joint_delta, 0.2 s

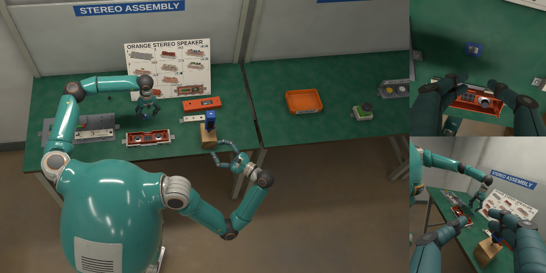R joints 14 41 75 122 137 -93 31, 291 -374 245, 48 87 -7, 80 -41 43, 35, tips 0 -26 145, 12 25 146, -12 25 146. L joints 126 37 -81 83 -77 89 9, 513 -19 78, -6 1 -100, 43 -90 -3, 32, tips 0 25 146, 12 -24 146, -12 -24 146. Torso joints 346. Base. Camera -468 -360 1591, 51 3 -86, 14 -99 5

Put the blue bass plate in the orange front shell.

R500500500500500500500501t500500500i500500500m500500500 L484515490477470496395500t500500500i500500500m500500500 B500500500
